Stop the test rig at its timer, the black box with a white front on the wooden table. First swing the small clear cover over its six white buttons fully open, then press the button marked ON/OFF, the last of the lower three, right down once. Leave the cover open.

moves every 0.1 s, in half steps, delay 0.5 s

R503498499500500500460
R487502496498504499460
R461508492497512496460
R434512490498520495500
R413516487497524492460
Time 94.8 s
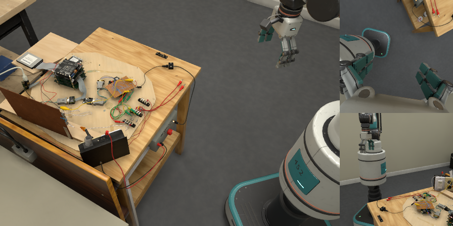C553 R588663438500600500473500596120e644534360

R406520483495526491460
R402520481495528491463
R402520481495528493500
R404520482493528492500
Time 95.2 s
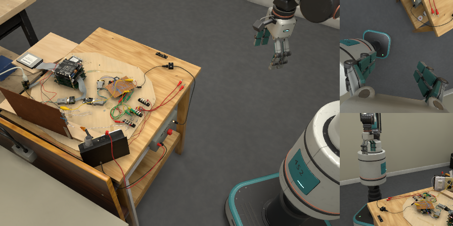C553 R580665436503600499482501598088e639534367

R406520483493528492500
R404518482495528493500
R404518482495528493500
R407520481495528491500
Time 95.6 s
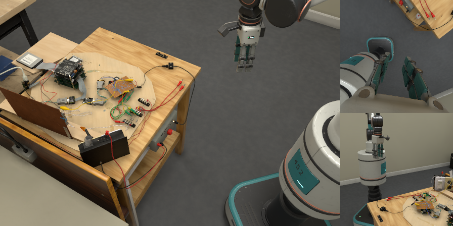C553 R558670433510599495503505600042e623536380

R407520481495528491500
R404520482496528494500
R404520482496528494500
R405520480495528493500
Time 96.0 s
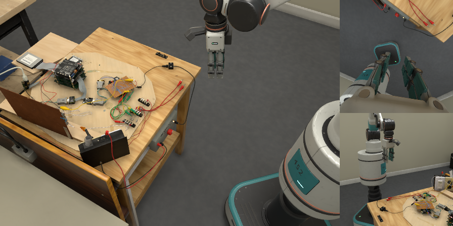C553 R536674429515598488525508596042e605543388

R405520480495528491500
R405520480495528491500
R407522481495528493500
R407524481496528494500
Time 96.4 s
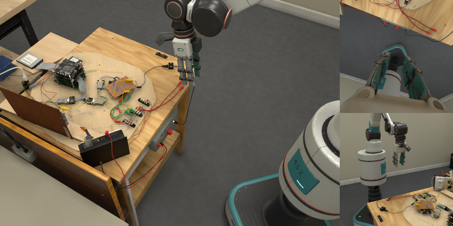C553 R517679426518597483543508590042e592550392

R408524480496528494500
R408526480495528493500
R408528480495528493500
R409530478496530494500
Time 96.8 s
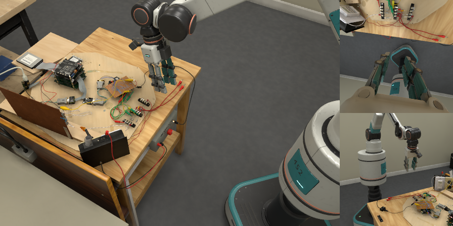C553 R493685422521594474564507576042e572566397

R411532477496530494500
R413536478495528493500
R425540477496522494500
R445538480
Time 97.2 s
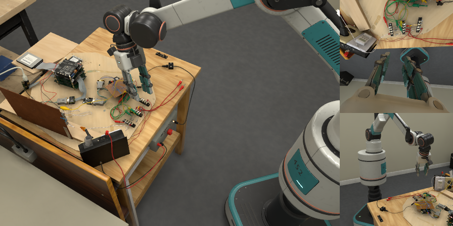C553 R474691418521592467578504563042e561578398

R468530484499504502500
R486520489
R495508493
R499500497
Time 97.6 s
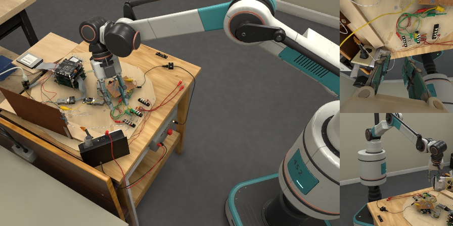C553 R454699413520589460590500545042e549600399

hold
hold
hold
hold
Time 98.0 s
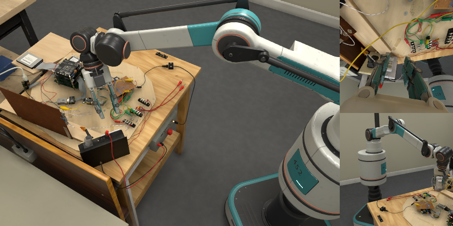C553 R447706410519589459591499542042e544614399

hold
R504494500
R505494498
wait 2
R503496499
hold
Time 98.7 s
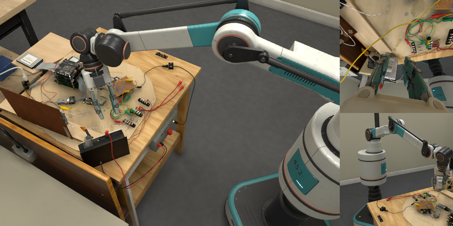C553 R447706410519589459591500542042e544615399

R500504491
R494524475
R495542460
R503552453
R508550455
R510536465
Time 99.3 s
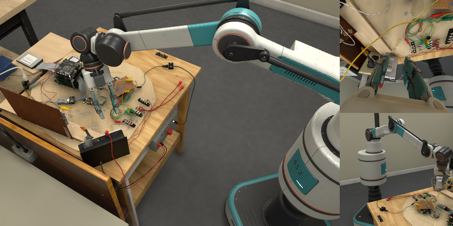C553 R447706410519589459591500542042e544614398

R509524478
R507512486
R504504491
R504498495
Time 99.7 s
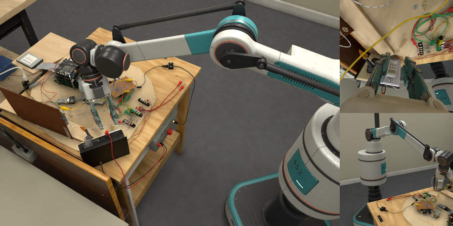C553 R446715402519589459591500542042e543618395

hold
hold
R501496498500500500487
hold
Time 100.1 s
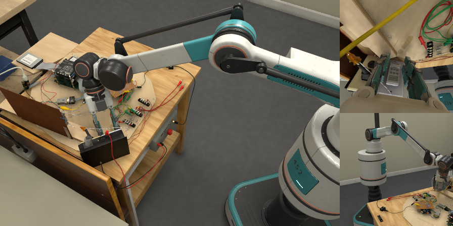C553 R447722397519589459591500542042e542618393

hold
hold
hold
hold
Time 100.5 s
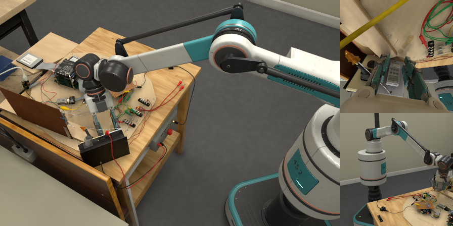C553 R448722396519589459591500542042e542618393

R499496506504500502500
R495496515507500503500
R492490521509500504500
R491486522509500504500
R490480524509500504500
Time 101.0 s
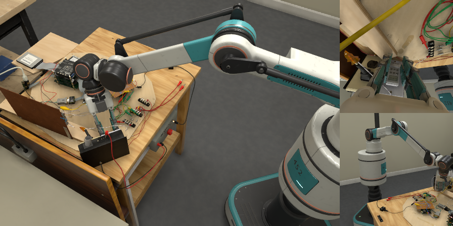C553 R448722396519589459591500542031e542618393

R492476525509500504500
R494470522507500503500
R494464517505500503500
R497460512
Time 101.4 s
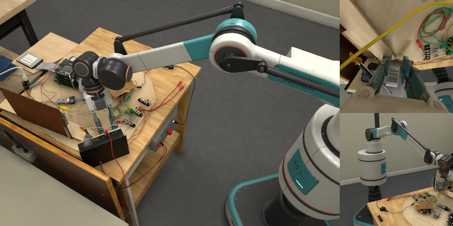C553 R446721400517591463591500542031e542618393

R499462506
R502462501
R504464495
R506468492
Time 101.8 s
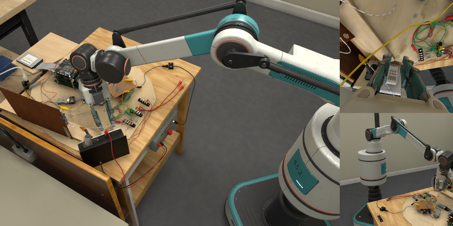C553 R443715406514594469591500542031e543614394

R507472490
R507478490
R506484492
R504490495
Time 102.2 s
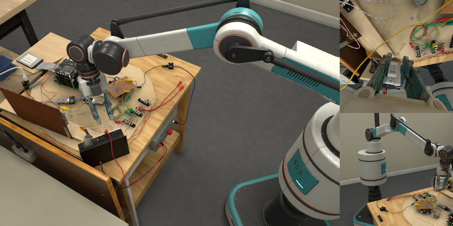C553 R443707406514594469591500542031e544609394

hold
hold
R503494499500500500511
hold
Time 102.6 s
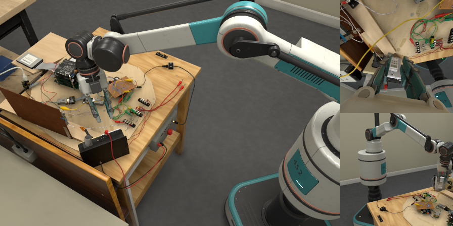C553 R444703404514594469591500542031e545606393

hold
hold
hold
hold
R499500506495498506500
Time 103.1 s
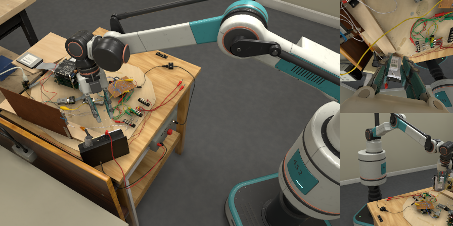C553 R444703404514594469591500542031e545605392

R493502519484498514500
R489508528477498520500
R489516528475496524500
R491526518474496525500
